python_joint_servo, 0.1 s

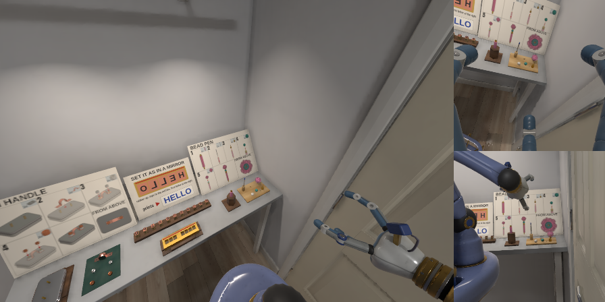R joints 27 -24 -70 134 46 85 -21, 201 -201 342, 92 25 -29, 20 -96 -18, 124, tips 0 -70 147, 61 35 147, -61 35 147. Torso joints 538. Base. Camera 27 136 729, 80 -14 -58, -18 -98 0
arm.servo_j([0.463, -0.419, -1.219, 2.337, 0.807, 1.481, -0.366])
arm.gripper.move(0.124)
arm.move_thumb(0.000, -0.070, 0.147)
arm.move_index(0.061, 0.035, 0.147)
arm.move_middle(-0.061, 0.035, 0.147)
torso.move(0.538)
base.move(0.000, 0.000, 0.000)

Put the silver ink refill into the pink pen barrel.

arm.servo_j([0.539, -0.473, -0.911, 2.413, 0.812, 1.262, -0.381])
arm.gripper.move(0.108)
arm.move_thumb(0.000, -0.064, 0.147)
arm.move_index(0.052, 0.030, 0.147)
arm.move_middle(-0.052, 0.030, 0.147)
